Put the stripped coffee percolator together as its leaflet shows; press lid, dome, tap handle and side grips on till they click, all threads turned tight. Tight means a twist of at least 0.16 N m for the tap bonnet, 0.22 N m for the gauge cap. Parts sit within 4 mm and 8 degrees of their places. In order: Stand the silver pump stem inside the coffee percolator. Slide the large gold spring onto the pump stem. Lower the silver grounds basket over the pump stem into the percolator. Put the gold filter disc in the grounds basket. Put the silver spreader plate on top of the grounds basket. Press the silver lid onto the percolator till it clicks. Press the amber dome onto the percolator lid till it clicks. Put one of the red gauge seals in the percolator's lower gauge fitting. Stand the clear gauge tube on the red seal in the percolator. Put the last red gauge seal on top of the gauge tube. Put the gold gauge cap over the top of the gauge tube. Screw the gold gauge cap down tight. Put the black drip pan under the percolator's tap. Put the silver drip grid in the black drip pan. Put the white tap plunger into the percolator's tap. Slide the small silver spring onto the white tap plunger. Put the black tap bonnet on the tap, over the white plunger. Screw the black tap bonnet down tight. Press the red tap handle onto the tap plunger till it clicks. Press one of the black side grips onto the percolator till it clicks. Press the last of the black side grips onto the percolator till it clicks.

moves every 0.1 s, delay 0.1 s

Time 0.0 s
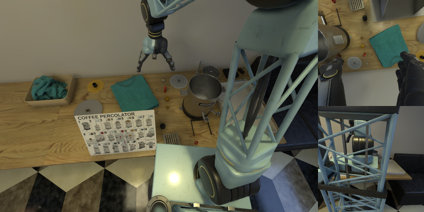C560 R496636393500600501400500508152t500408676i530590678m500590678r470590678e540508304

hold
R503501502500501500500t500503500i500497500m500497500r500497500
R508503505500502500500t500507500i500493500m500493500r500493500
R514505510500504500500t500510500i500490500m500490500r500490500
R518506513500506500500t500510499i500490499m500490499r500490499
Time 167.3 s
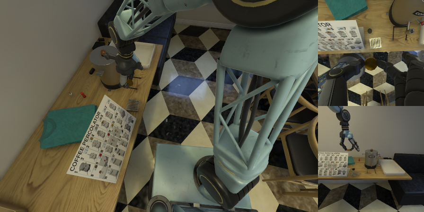C560 R460641371487599506528498596032t500471676i530594677m500526678r470608670e529506294

R500500499t500504499i500503498m500494498r500501499
Ri500505497r500502498
Ri500506497r500503498
R500500499i500505498r500505496
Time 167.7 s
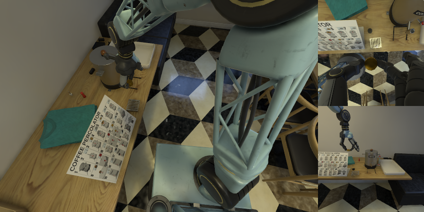C560 R460642371487599505528498596033t500470676i530597675m500527678r470606672e529506294

hold
hold
R500500500
hold
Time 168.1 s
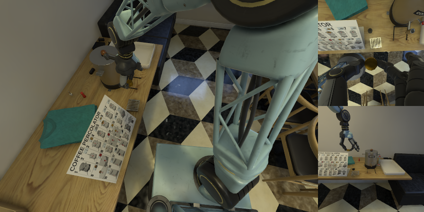C560 R460642371487599505528498596033t500470676i530601673m500527678r470606672e529506294

Ri500501499r500506496 B503500502
B513500507
B527500514
B540501520
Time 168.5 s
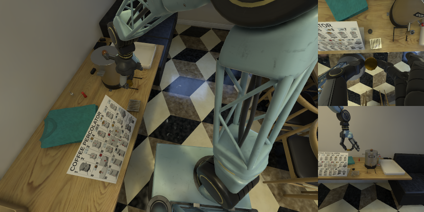C560 R460641371487599506528498596033t500470676i530602672m500527678r470608670e529507294

B551501525
R499500499 B559501529
B565501532
B568502535
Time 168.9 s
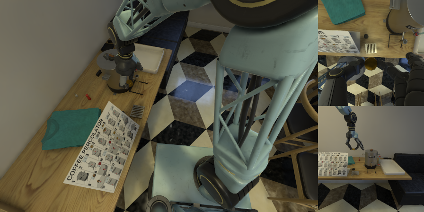C560 R460642371487599505528498596033t500470676i530602672m500527678r470610669e529506291

B567502536
B562502534
B555501529
B546501524
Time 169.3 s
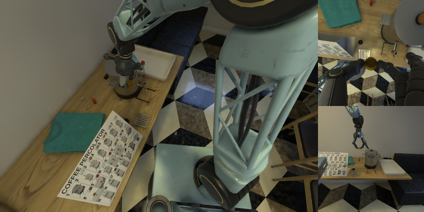C560 R460642371487599505528499596033t500470676i530602672m500527678r470610669e529506291

B534501518
R501499499 B520500512
R501499499 B510500504
B511500501
